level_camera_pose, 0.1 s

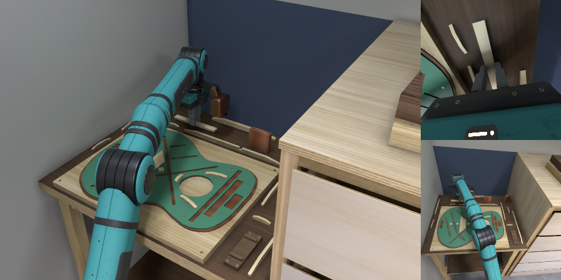R -66 823 1348, 0 100 0, 55 0 83, 19. Camera 822, -1 56 83, 100 2 0
R484706587500600500555500583019

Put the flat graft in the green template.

R486697578500600499544500590000
